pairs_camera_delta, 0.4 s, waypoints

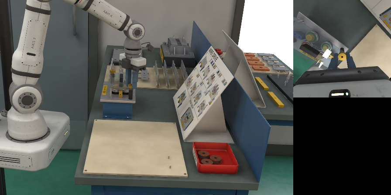R -62 -53 1570, -6 93 37, 70 31 -64, 25. Base. Camera 685, 6 -92 -38

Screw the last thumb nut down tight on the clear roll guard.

position x=+0 y=+0 z=+0 rotation rx=+0.0 ry=+0.4 rz=+0.2 grip=+11 | base forward=+0 left=+0 turn_left=+0.0
